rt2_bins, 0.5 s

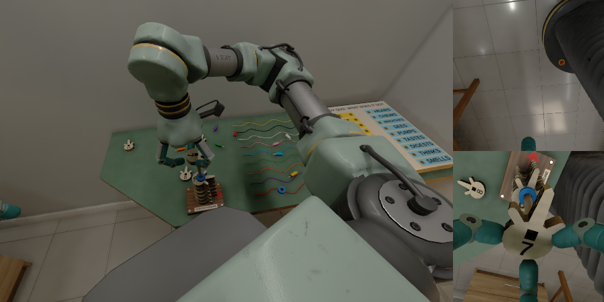R 362 -121 237, -4 -1 -100, -83 55 3, 37, tips 0 -31 134, 24 16 133, -17 10 130. L 348 241 339, 0 0 -100, 0 -100 0, 142, tips 0 82 147, 71 -41 147, -71 -41 147. Base. Head -34 50. Camera 89 -42 598, 53 -36 -77, -56 -83 0

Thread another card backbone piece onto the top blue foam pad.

0 128 128 82 128 128 128 215 128 128 128 128 128 128 128 128 128 128 128 128 128 128 128 0 128 128 128 128 128 128 128 128 128 128 128 128 128 128
